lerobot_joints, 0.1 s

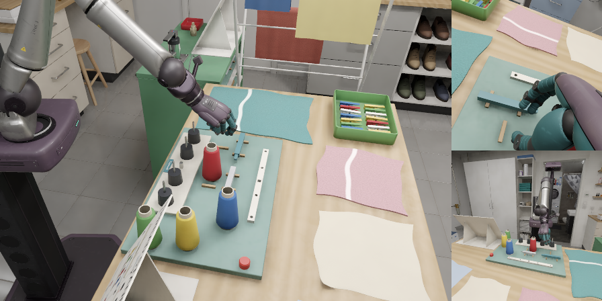R joints -19 29 -19 107 50 10 -15, 599 58 994, 7 29 -95, 93 -35 -4, 32, tips 15 25 124, 23 72 125, 7 73 125, -10 40 65, -21 39 59. Torso joints 715. Base. Camera 621 -857 1637, 0 78 -62, 100 1 1
{"j1.pos": -18.7, "j2.pos": 29.1, "j3.pos": -19.2, "j4.pos": 107.1, "j5.pos": 50.1, "j6.pos": 9.6, "j7.pos": -15.2, "grip.pos": 34, "thumb_x.pos": 15.5, "thumb_y.pos": 24.9, "thumb_z.pos": 123.9, "index_x.pos": 23.5, "index_y.pos": 71.9, "index_z.pos": 125.3, "middle_x.pos": 6.5, "middle_y.pos": 72.6, "middle_z.pos": 124.8, "ring_x.pos": -10.0, "ring_y.pos": 40.1, "ring_z.pos": 65.0, "little_x.pos": -21.4, "little_y.pos": 39.2, "little_z.pos": 58.9, "t1.pos": 714.5, "forward.pos": 0.0, "left.pos": 0.0, "turn_left.pos": 0.0}

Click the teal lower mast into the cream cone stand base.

{"j1.pos": 7.0, "j2.pos": 35.7, "j3.pos": 9.0, "j4.pos": 99.8, "j5.pos": 64.0, "j6.pos": 7.6, "j7.pos": -40.4, "grip.pos": 28, "thumb_x.pos": 14.6, "thumb_y.pos": 26.2, "thumb_z.pos": 124.8, "index_x.pos": 23.5, "index_y.pos": 68.4, "index_z.pos": 124.8, "middle_x.pos": 6.5, "middle_y.pos": 69.0, "middle_z.pos": 124.9, "ring_x.pos": -10.1, "ring_y.pos": 40.1, "ring_z.pos": 65.2, "little_x.pos": -21.0, "little_y.pos": 39.2, "little_z.pos": 58.9, "t1.pos": 715.0, "forward.pos": 0.0, "left.pos": -0.1, "turn_left.pos": 0.0}
